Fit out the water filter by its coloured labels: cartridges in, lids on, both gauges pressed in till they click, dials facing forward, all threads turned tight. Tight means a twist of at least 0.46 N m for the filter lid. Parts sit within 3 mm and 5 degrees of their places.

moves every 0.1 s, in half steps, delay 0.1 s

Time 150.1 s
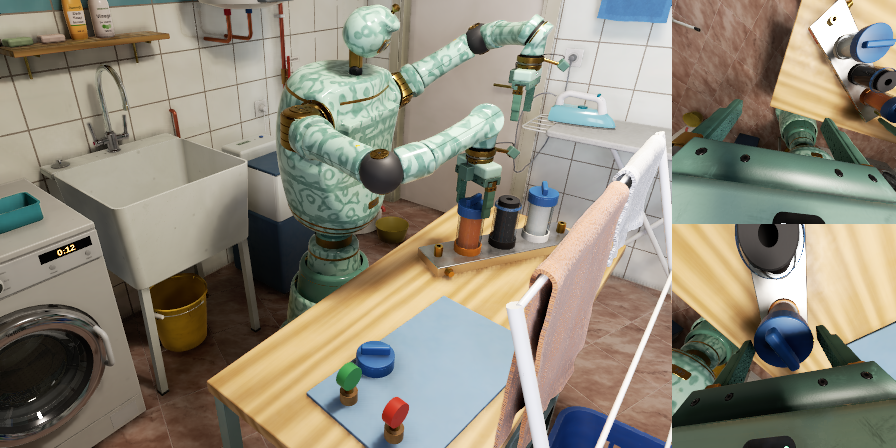C528 R588635519500600500540500408087e526595484 L634597587500600500442500419110e618554658

R462464450500478500500
R448488428500470500500
R441508419500466500500
R439520415500464500500
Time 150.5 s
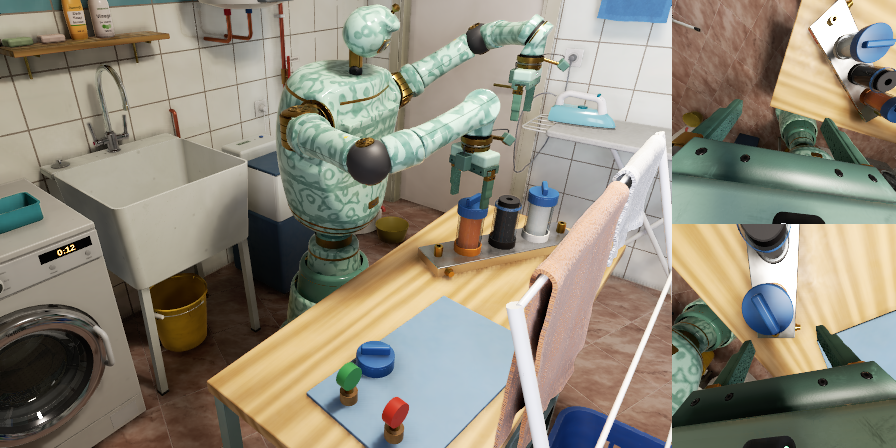C528 R581627509500600500554500416087e517589478 L634597588500600500442500419110e618554658

R439526415500464500500
R440528418499466502500
R441528416499466502500
R441526416500464500500
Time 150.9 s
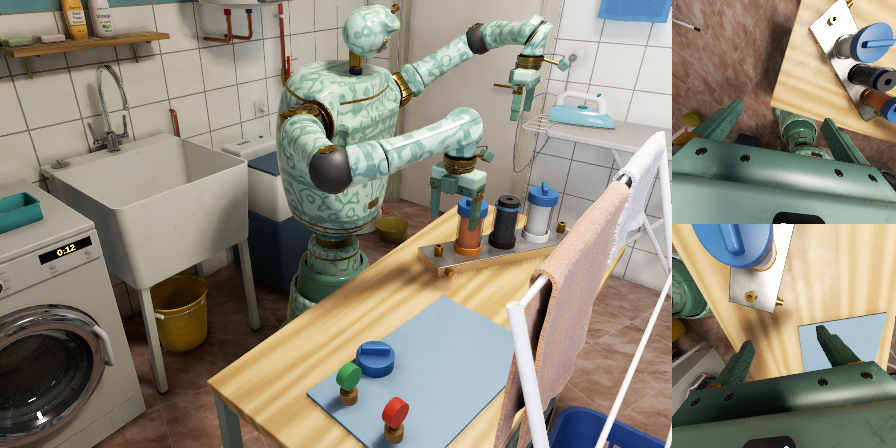C528 R568632490500600500574500433087e498590471 L634597588500600500442500419110e618554658

R440528418500464500500
R440528418498466499500
R442528417498466499500
R442528417499464502500
